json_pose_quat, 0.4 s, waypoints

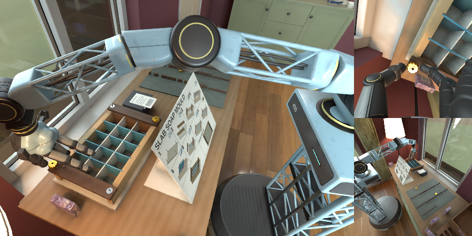R 976 193 120, 0 0 -100, -99 -16 0, 35, tips 0 -30 176, 30 124 157, 0 28 177, -30 125 157. Base. Camera 549 500 726, 4 -70 -72, -99 -12 6
{"arm": {"position": [0.976, 0.193, 0.120], "rotation": [0.000, 0.761, -0.648, 0.003], "gripper": 0.035, "thumb": [0.000, -0.030, 0.176], "index": [0.030, 0.124, 0.157], "middle": [0.000, 0.028, 0.177], "ring": [-0.030, 0.125, 0.157]}, "base": [0.000, 0.000, 0.000]}

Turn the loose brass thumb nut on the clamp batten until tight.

{"arm": {"position": [0.976, 0.193, 0.119], "rotation": [0.001, 0.692, -0.722, 0.003], "gripper": 0.028, "thumb": [0.000, -0.026, 0.176], "index": [0.030, 0.125, 0.157], "middle": [0.000, 0.025, 0.177]}}
